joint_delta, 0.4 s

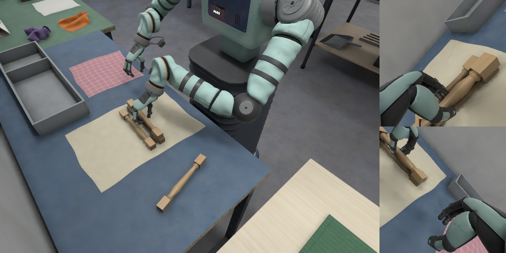R joints 10 47 -27 139 52 -108 87, 359 -219 71, 0 0 -100, 100 -1 0, 34, tips 13 16 104, 18 63 105, 3 63 105. L joints 46 17 -54 98 46 -109 101, 468 -2 42, 0 0 -100, -100 1 0, 23, tips 13 -21 104, 18 -56 106, 3 -56 105. Torso joints 307. Base. Camera 725 559 679, -42 -50 -75, -76 65 0

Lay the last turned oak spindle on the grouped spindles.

R500500500500500500500501t500500500i500500500m500500500 L503498510508512481502502t500501500i500498500m500499500
